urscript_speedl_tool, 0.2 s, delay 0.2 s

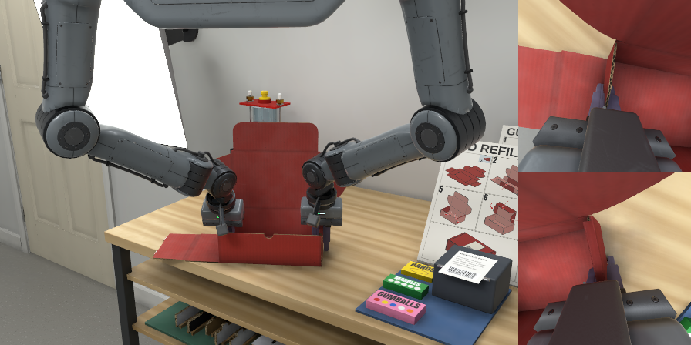R 139 569 1217, 3 97 24, 99 0 -13, 12. L -90 568 1254, 6 91 42, 99 0 -13, 7. Base. Camera 588, -1 30 95, 100 2 0

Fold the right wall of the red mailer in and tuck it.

speedl(in_tool([-0.013, -0.002, 0.022, -0.01, 0.42, 0.00]), a=5) # right
rq_move(230) # right
speedl(in_tool([0.000, 0.000, 0.000, 0.00, 0.00, 0.00]), a=5) # left
rq_move(243) # left
set_base([0.000, 0.000, 0.00])
